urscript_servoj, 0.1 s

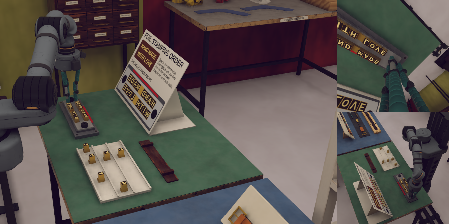R joints 8 -76 63 50 -22 79 147, 403 442 30, 0 0 -100, -98 20 0, 23. Torso joints 737. Base. Camera 80 -1230 853, 37 81 -47, 91 -40 2
servoj([0.1333, -1.3190, 1.0969, 0.8759, -0.3923, 1.3851, 2.5683])
rq_move(209)
set_torso([0.737])
set_base([0.000, 0.000, 0.0000])

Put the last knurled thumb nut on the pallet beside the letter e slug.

servoj([0.1320, -1.3152, 1.1098, 0.8515, -0.3963, 1.4089, 2.8520])
rq_move(227)
set_base([0.000, 0.000, 0.0001])
